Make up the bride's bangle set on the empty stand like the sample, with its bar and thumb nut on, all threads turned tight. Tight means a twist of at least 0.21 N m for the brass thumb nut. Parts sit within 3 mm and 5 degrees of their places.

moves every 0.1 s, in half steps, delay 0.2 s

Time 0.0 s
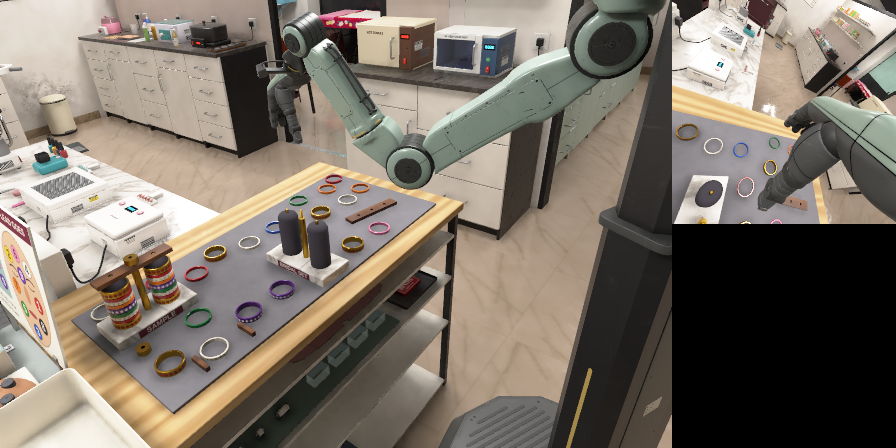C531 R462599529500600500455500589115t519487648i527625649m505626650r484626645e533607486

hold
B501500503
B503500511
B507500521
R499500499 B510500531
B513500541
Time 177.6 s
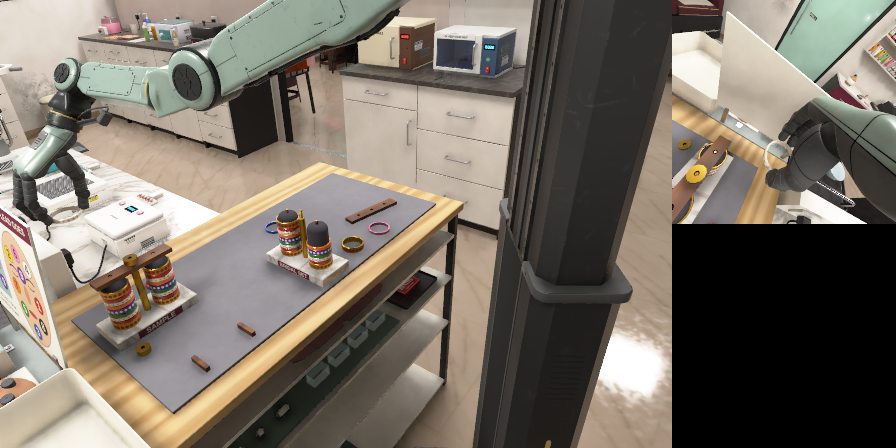C531 R352609460500600499433499425054t520515649i527588650m505588650r484581645e444545447

hold
hold
hold
R507498501500508500500
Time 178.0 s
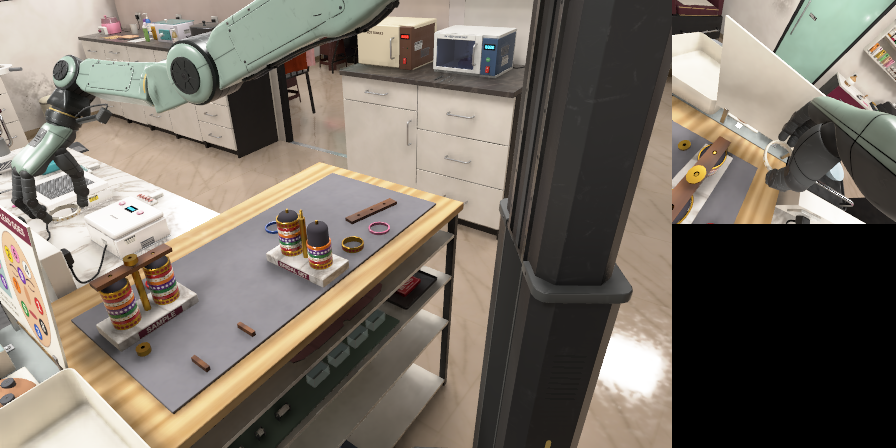C531 R351609460500600499433499425054t520515649i527588650m505588650r484581645e444543447

R511500503500518500500
R520502505500524500500
R524500506500526500500
R531502508500528500500
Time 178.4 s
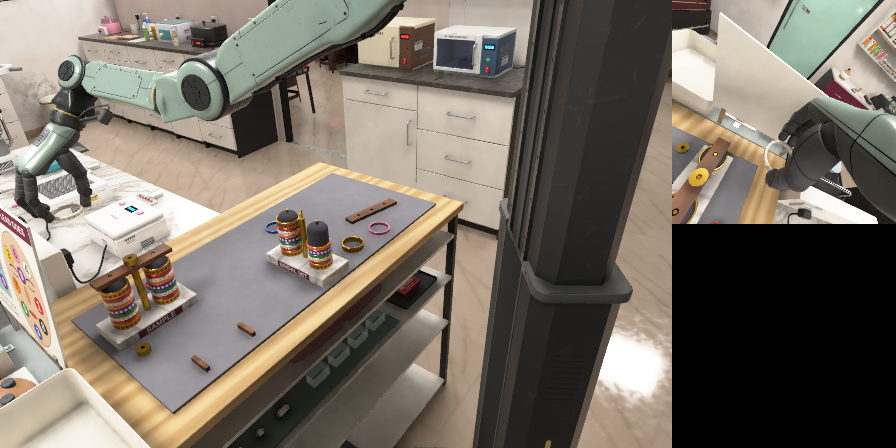C531 R353609461500600499427499432054t520515649i527588650m505588650r484581645e447549446

R541504509500530500500
R550506511500532500500
R554504513500534500500
R558504514500536500500
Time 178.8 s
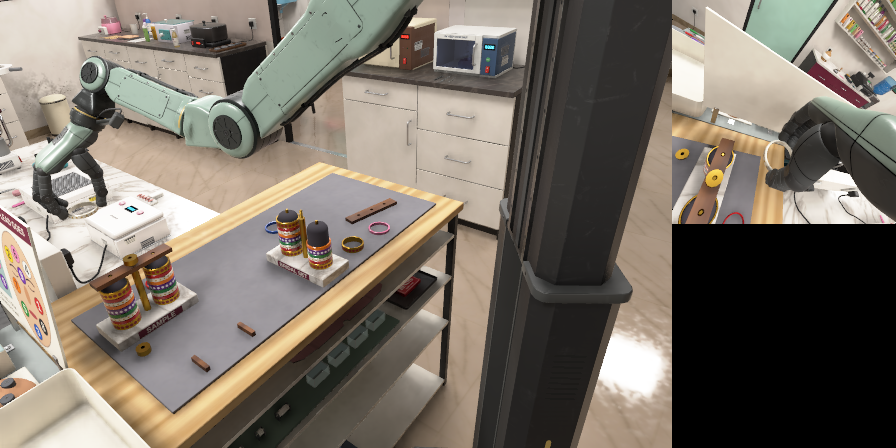C531 R361609463499600500414499450054t520515649i527588650m505588650r484581645e457565442

R560504515500536500500
R558506514499536499500
R557506513500536497500
R558506514501536499500
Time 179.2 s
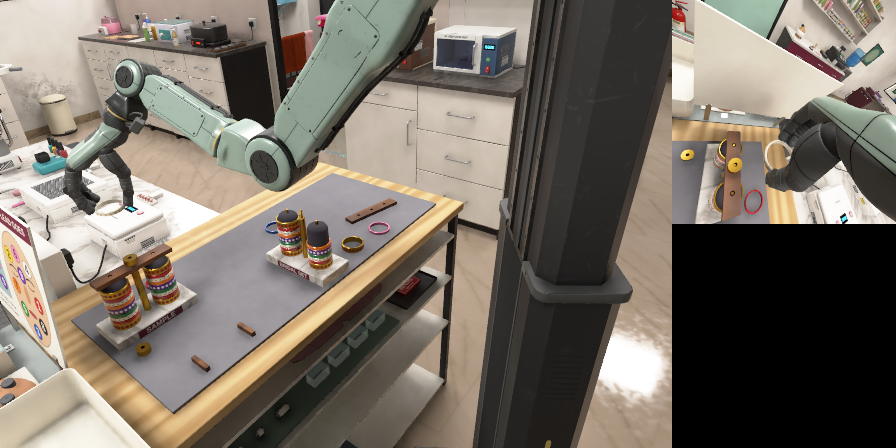C531 R374610466498600500403498475054t520515649i527588650m505588650r484581645e471579437

R558504514500536500500
R558504514499536499500
R557504515500536497500
R557506515501536499500
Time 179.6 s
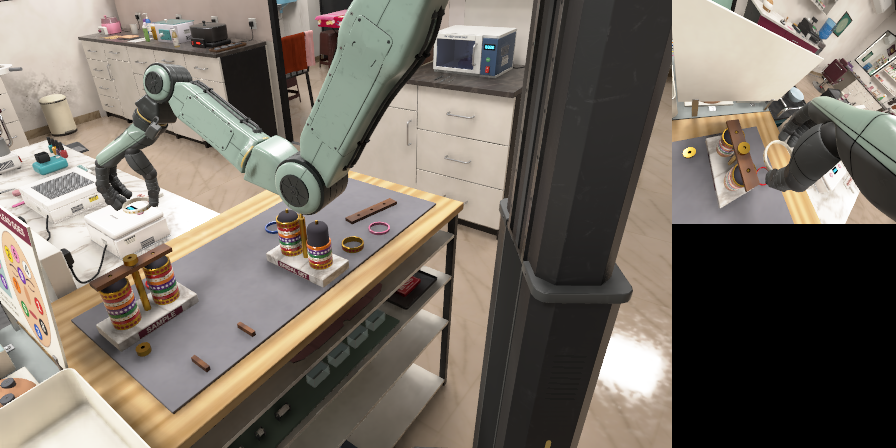C531 R387611469498600500400498503054t520515649i527588650m505588650r484581645e483588431

R558506514501536499500
R558506514501536499500
R558504514499536499500
R558504514499536499500
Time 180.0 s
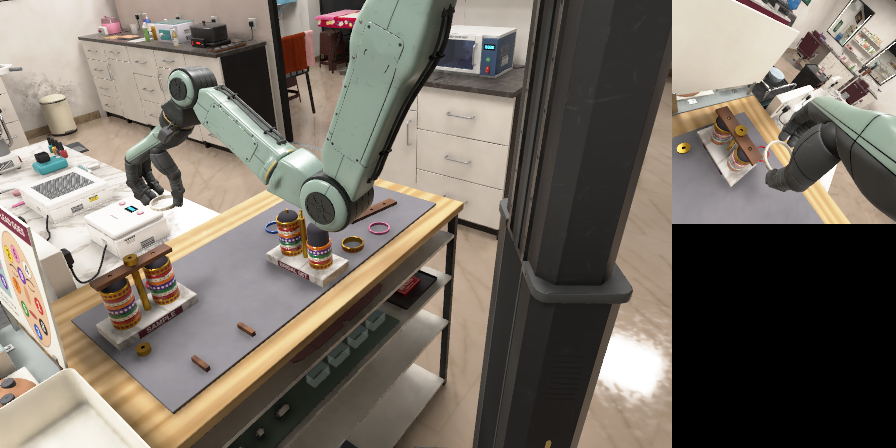C531 R400612472499600500405499531054t520515649i527588650m505588650r484581645e493593425

R557506515501536499500
R557506515501536499500
R558506514500538497500
R558506514500538497500
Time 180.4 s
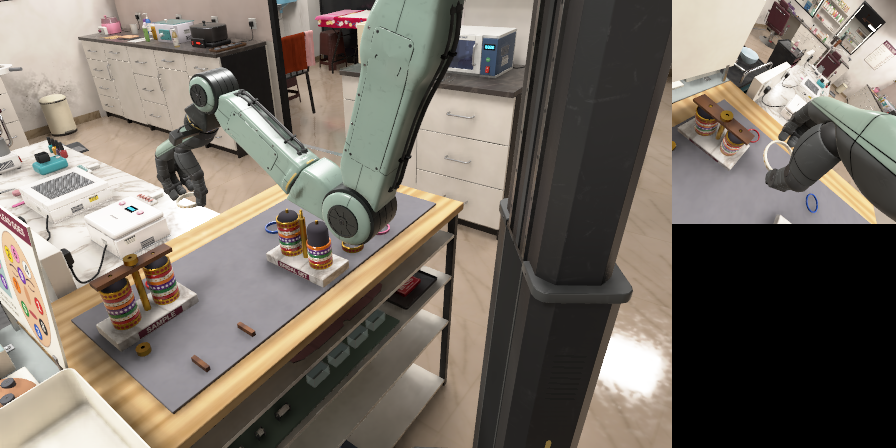C531 R413613476498600500418499557054t520515649i527588650m505588650r484581645e502597420

R558504514501536499500
R558506514501536499500
R558506514499536499500
R558506514499536499500
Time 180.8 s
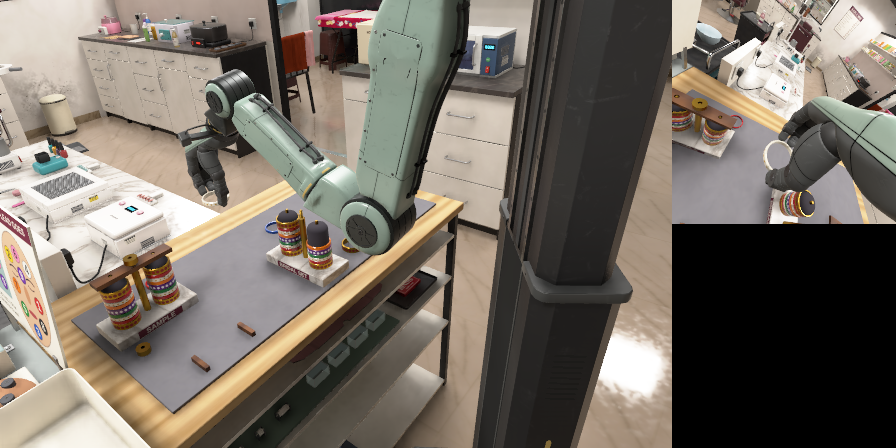C531 R426614479499600501437499578054t520515649i527588650m505588650r484581645e509599415

R558506514501536499500
R557506515501536499500
R558508514500536497500
R557508515500536497500
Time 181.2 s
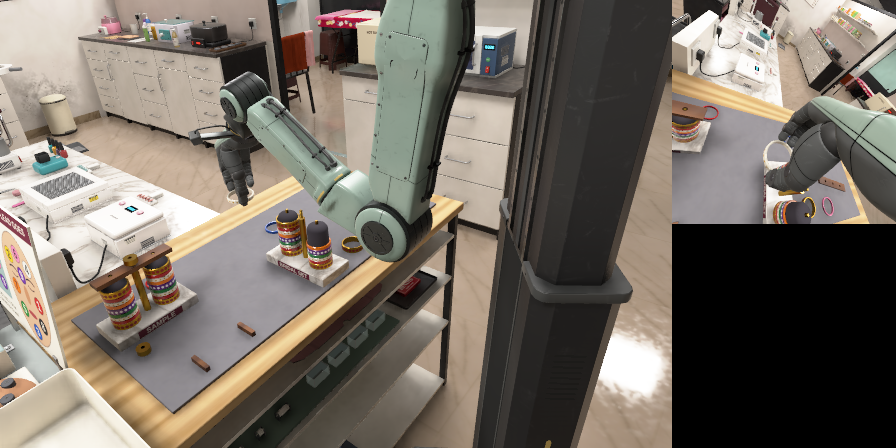C531 R439615482499600501461499592054t520515649i527588650m505588650r484581645e515600411

R557510515499538499500
R556510514500536500500
R557512513501536499500
R558514514501536499500
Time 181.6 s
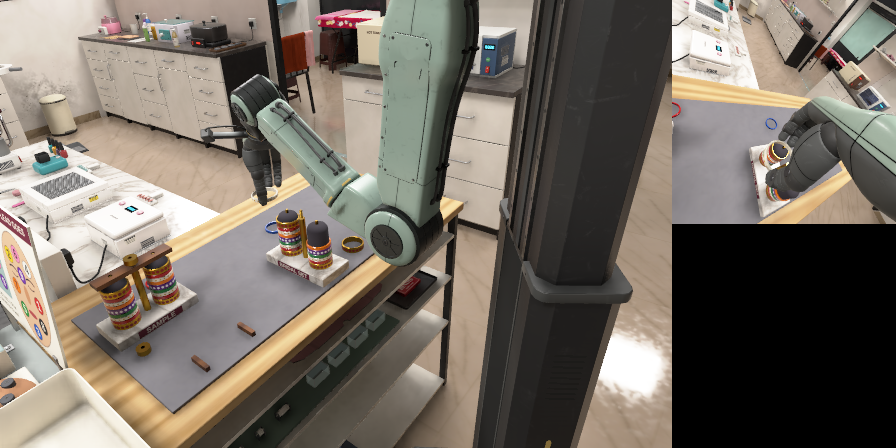C531 R452617486499600500489500599054t520515649i527588650m505588650r484581645e519600408

R556518514500536497500
R553520514499538499500
R553524514500538500500
R550530511501536499500
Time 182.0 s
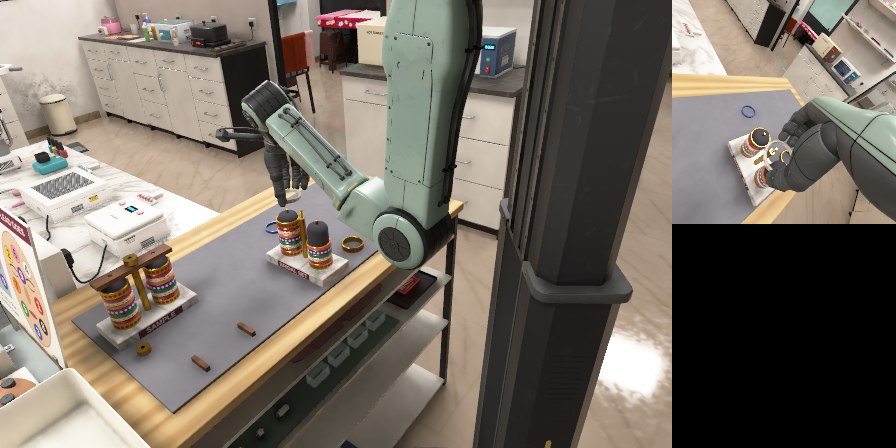C531 R464621489500600501517499599054t520515649i527588650m505588650r484581645e522601406

R543534510500536497500
R533536509499536499500
R520532505501536499500
R510528501501534499500
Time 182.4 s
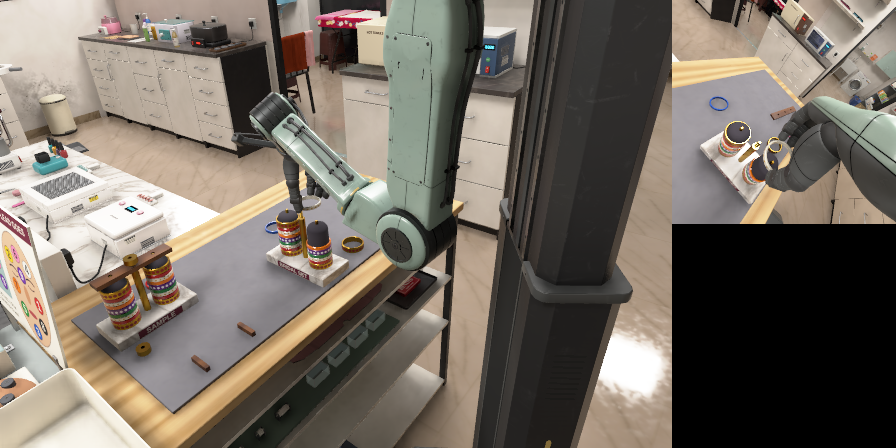C531 R475628491500600500544500590054t520515649i527588650m505588650r484581645e523601405

R504520501500526500500
R501512501500516500500
R500504500
hold
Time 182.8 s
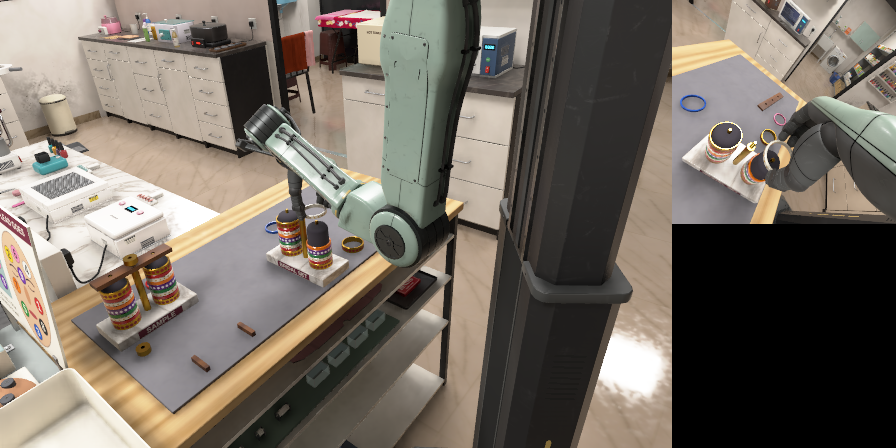C531 R477633492500600501563499578054t520515649i527588650m505588650r484581645e521601407

hold
R500502500
R503506500
R506514500
R504526501
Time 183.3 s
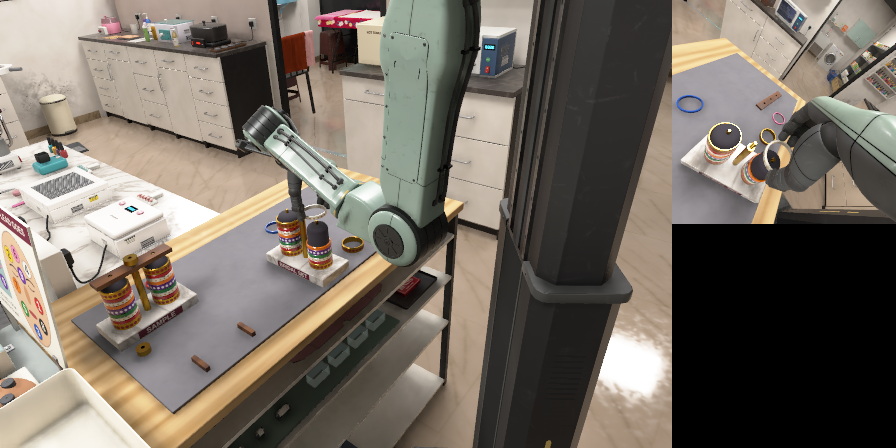C531 R477634492500600501564499577054t520515649i527588650m505588650r484581645e520601408

R503536503
R501540501t499505499m500498500
R500544500
R500548500
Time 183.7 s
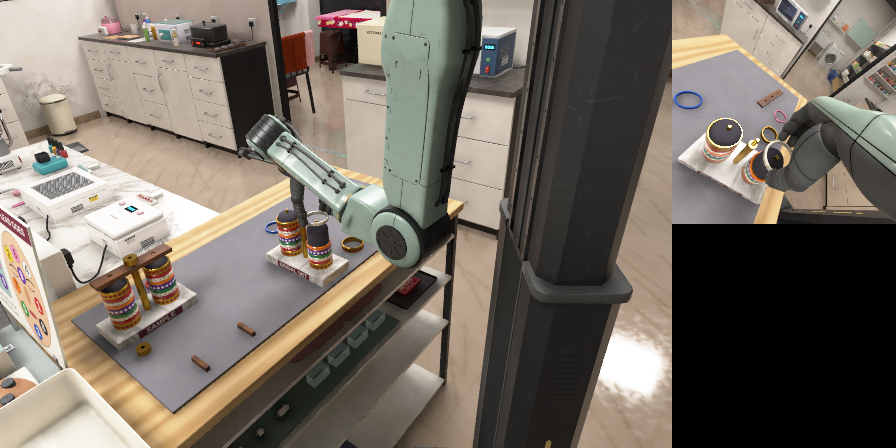C531 R478639492500600501564499577054t520515649i527588650m505588650r484581645e522601407

R501548499
R501538499
R500526500
R500512500
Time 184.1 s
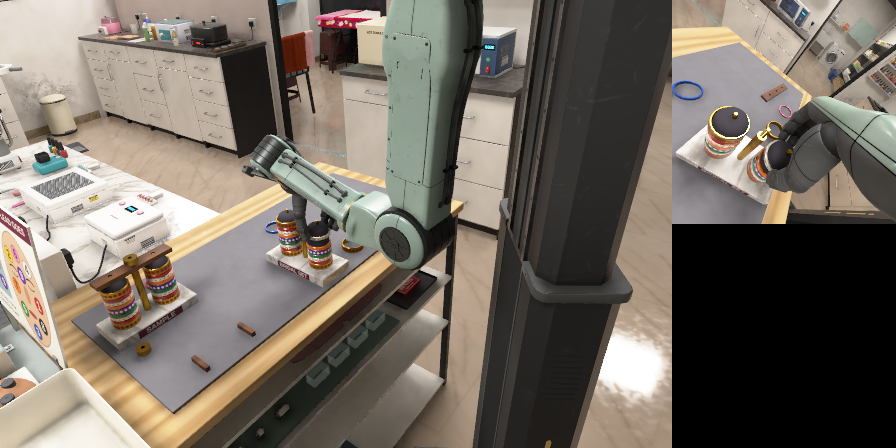C531 R478649492500600501564499577054t519515648i527588650m505588650r484581645e523601406

hold
hold
Rt500504500
Rt500501500i500499500m500499500
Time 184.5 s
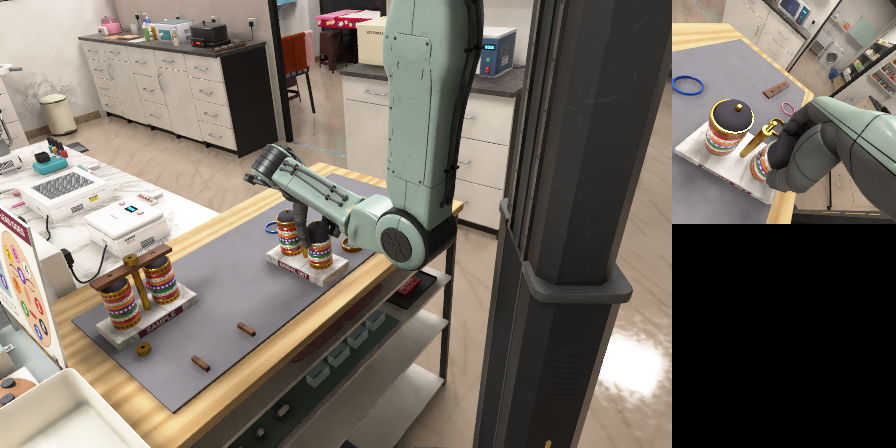C531 R478653492500600501564499577054t519515648i527588650m505588650r484581645e523601405

R500498500t500499500i500501500m500501500
R500496500r500501500
R500494500t500499500i500501500m500501500r500502500
R500492500t500499500i500502500m500502500
R500486500t500497500i500505500m500505500r500505500
R500478500t500495500i500510500m500510500r500511500
